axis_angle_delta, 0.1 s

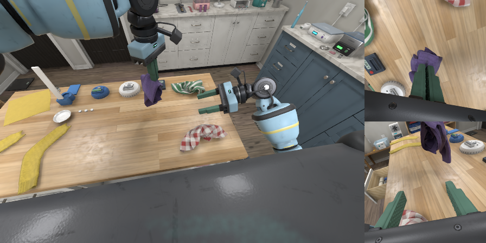R 464 -143 1017, 17 92 -34, 98 -18 -2, 68. L 537 17 1105, 1 0 -100, -82 58 0, 3. Base. Head -10 55. Camera 141 -12 1380, 57 -10 -82, -17 -99 0

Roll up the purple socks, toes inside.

left rotation: 0.56 0.62 -0.55 0.1; gripper: 0.0
base: 0.0 0.0 0.0
